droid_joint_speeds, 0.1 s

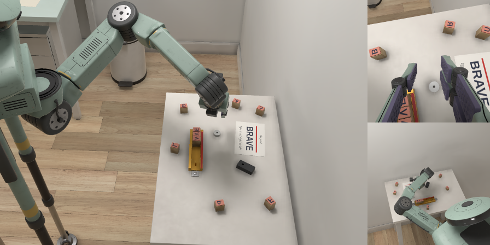R joints -34 114 94 107 95 100 -126, 748 -54 96, 31 46 -83, 83 -56 0, 38. Torso joints 589. Base. Camera 313 -937 1052, 24 65 -72, 94 -34 0

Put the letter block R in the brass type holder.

[-0.13, -0.10, 0.15, -0.41, 0.35, -0.42, 0.87, 0.68, 0.000, 0.000, 0.000, 0.00]
